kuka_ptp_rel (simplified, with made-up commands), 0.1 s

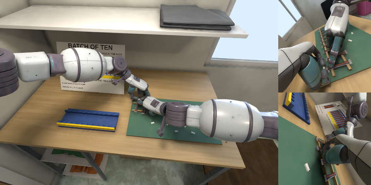R joints 83 49 -91 119 8 -48 44, 665 -70 17, 43 -9 -90, 64 73 23, 0, tips 44 96 117, 39 142 147, 7 49 80. L joints 108 28 -110 77 129 -46 -63, 738 -4 20, -9 -2 -100, 3 100 -2, 4, tips 25 -40 133, 27 -73 136, 9 -56 79. Torso joints 469. Base. Head 0 46. Camera 200 0 630, 70 0 -71, 0 -100 0

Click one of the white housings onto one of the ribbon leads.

R: SET_index({index_x -0.3, index_y -2.6, index_z 0.1})
L: GRIP(0.2)
